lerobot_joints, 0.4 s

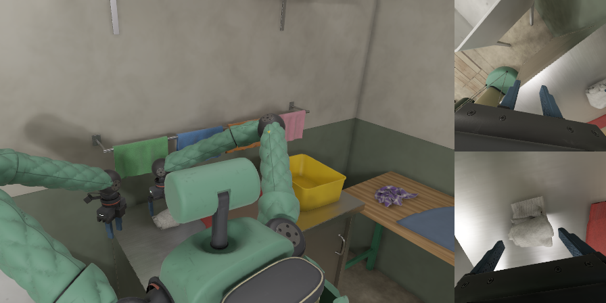R joints -58 138 49 109 106 -66 59, 753 -234 78, 0 0 -100, -7 -100 0, 110. L joints 133 28 -128 122 117 -60 106, 619 46 161, 0 0 -100, 52 -85 0, 40. Torso joints 643. Base. Camera -437 406 948, 70 -59 -40, -64 -77 3
{"right_j1.pos": -58.3, "right_j2.pos": 138.1, "right_j3.pos": 48.7, "right_j4.pos": 109.1, "right_j5.pos": 106.5, "right_j6.pos": -65.5, "right_j7.pos": 59.3, "right_grip.pos": 100, "left_j1.pos": 133.0, "left_j2.pos": 28.1, "left_j3.pos": -128.5, "left_j4.pos": 122.4, "left_j5.pos": 116.5, "left_j6.pos": -59.5, "left_j7.pos": 105.6, "left_grip.pos": 37, "t1.pos": 642.6, "forward.pos": 0.0, "left.pos": 0.0, "turn_left.pos": 0.0}

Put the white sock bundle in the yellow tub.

{"right_j1.pos": -60.4, "right_j2.pos": 138.4, "right_j3.pos": 47.6, "right_j4.pos": 109.6, "right_j5.pos": 103.5, "right_j6.pos": -63.1, "right_j7.pos": 63.1, "right_grip.pos": 100, "left_j1.pos": 133.0, "left_j2.pos": 28.2, "left_j3.pos": -128.5, "left_j4.pos": 122.4, "left_j5.pos": 116.5, "left_j6.pos": -59.5, "left_j7.pos": 105.6, "left_grip.pos": 37, "t1.pos": 642.7, "forward.pos": 0.0, "left.pos": 0.0, "turn_left.pos": 0.0}
